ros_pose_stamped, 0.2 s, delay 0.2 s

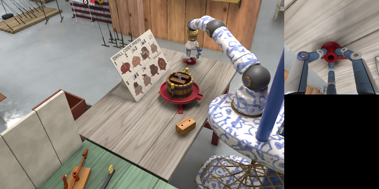R 590 -340 35, 0 0 -100, 78 62 0, 27, tips 0 -22 145, 18 9 145, -20 11 146. Base. Camera -172 945 914, 55 -55 -62, -75 -66 -8
pose: {position: {x: 0.5899, y: -0.3399, z: 0.0348}, orientation: {x: -0.434, y: -0.901, z: -0.002, w: 0.001}}
gripper: {position: 0.0274}
thumb: {thumb_x: 0.0000, thumb_y: -0.0222, thumb_z: 0.1453}
index: {index_x: 0.0176, index_y: 0.0089, index_z: 0.1455}
middle: {middle_x: -0.0204, middle_y: 0.0110, middle_z: 0.1459}
base: {forward: 0.0000, left: 0.0000, turn_left: 0.000}

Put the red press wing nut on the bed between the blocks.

pose: {position: {x: 0.5730, y: -0.2995, z: 0.1019}, orientation: {x: -0.384, y: -0.923, z: -0.002, w: 0.000}}
gripper: {position: 0.0125}
thumb: {thumb_x: 0.0000, thumb_y: -0.0039, thumb_z: 0.1366}
index: {index_x: -0.0065, index_y: -0.0031, index_z: 0.1305}
middle: {middle_x: 0.0057, middle_y: -0.0037, middle_z: 0.1306}
base: {forward: -0.0001, left: 0.0002, turn_left: 0.000}
